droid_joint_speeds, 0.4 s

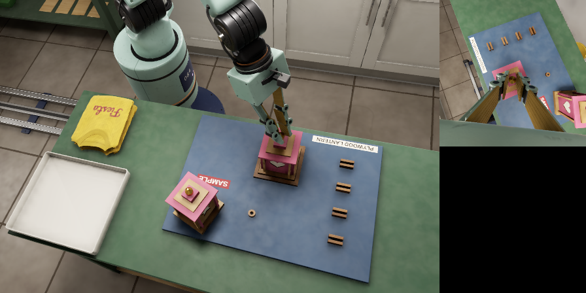R joints 35 16 115 5 28 -10, 632 -406 207, 31 -17 -94, -49 -87 0, 21. Torso joints 14. Camera 733 -916 1103, -25 42 -87, 95 29 -13

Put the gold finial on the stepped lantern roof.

[0.00, 0.02, 0.03, 0.04, -0.05, -0.04, 0.91, 0.000]
